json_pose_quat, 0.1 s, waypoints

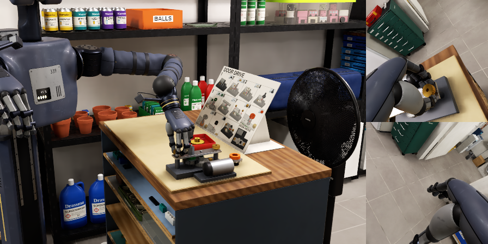R 454 -353 306, 0 0 -100, 100 0 0, 96, tips 15 -12 123, 21 106 124, 4 106 125, -13 107 122, -28 104 102. L 512 181 94, 0 1 -100, -93 38 0, 18, tips 16 -30 124, 24 -63 125, 6 -64 125, -10 -40 61, -21 -40 55. Base. Camera 1283 -882 590, -55 78 -29, 82 58 0
{"right": {"position": [0.454, -0.353, 0.306], "rotation": [0.000, -0.707, -0.707, 0.000], "gripper": 0.096, "thumb": [0.015, -0.012, 0.123], "index": [0.021, 0.106, 0.124], "middle": [0.004, 0.106, 0.125], "ring": [-0.013, 0.107, 0.122], "little": [-0.028, 0.104, 0.102]}, "left": {"position": [0.512, 0.181, 0.094], "rotation": [0.004, -0.559, 0.829, 0.003], "gripper": 0.018, "thumb": [0.016, -0.030, 0.124], "index": [0.024, -0.063, 0.125], "middle": [0.006, -0.064, 0.125], "ring": [-0.010, -0.040, 0.061], "little": [-0.021, -0.040, 0.055]}, "base": [0.000, 0.000, 0.000]}

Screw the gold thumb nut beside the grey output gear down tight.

{"right": {"position": [0.454, -0.353, 0.307]}, "left": {"rotation": [0.003, -0.335, 0.942, -0.001], "gripper": 0.003, "thumb": [0.016, -0.042, 0.121], "index": [0.023, -0.058, 0.124], "middle": [0.006, -0.058, 0.123], "ring": [-0.010, -0.040, 0.058], "little": [-0.021, -0.041, 0.052]}, "base": [0.000, 0.000, -0.001]}
